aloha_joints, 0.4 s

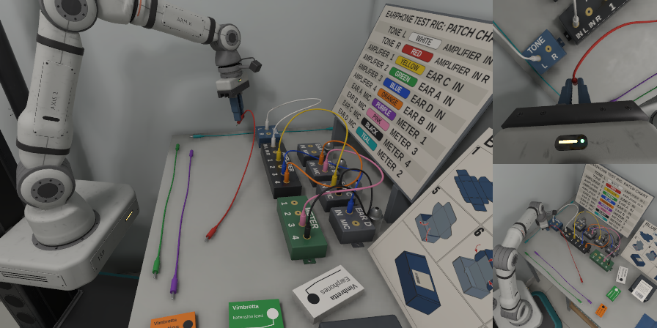R joints -42 18 94 -10 64 64, 481 329 910, 16 -6 -98, -32 -95 1, 10. Torso joints 293. Camera 640 -533 1281, -14 84 -53, 99 15 -1
[-0.727, 0.307, 1.646, -0.172, 1.112, 1.119, 0.09, 0.293]

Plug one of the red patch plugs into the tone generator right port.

[-0.778, 0.292, 1.678, -0.390, 0.949, 1.083, 0.00, 0.293]
